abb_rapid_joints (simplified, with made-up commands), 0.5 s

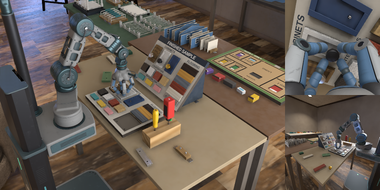R joints -65 70 21 121 0 38 -161, 460 123 55, 0 0 -100, -92 40 0, 35, tips 0 -27 157, 27 0 157, 0 27 157, -27 0 158. Torso joints 576. Base. Camera -379 -1206 1137, 48 66 -58, 80 -60 -1
MoveAbsJ [-64.9,69.6,20.9,121.2,0.0,38.0,-161.1], v10, fine, tool0;
g_MoveTo 35.5;
Set_thumb [0.0,-27.3,157.4];
Set_index [27.2,0.0,157.1];
Set_middle [0.0,27.2,157.3];
Set_ring [-26.9,0.0,157.5];
Set_torso [576.5];
Set_base [0.0,0.0,0.0];

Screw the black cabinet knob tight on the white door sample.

MoveAbsJ [-65.4,70.2,21.4,120.9,-0.1,37.9,-141.0], v10, fine, tool0;
g_MoveTo 24.3;
Set_thumb [0.0,-22.3,157.4];
Set_index [21.8,0.0,157.2];
Set_middle [0.0,20.7,157.3];
Set_ring [-20.2,0.0,157.6];
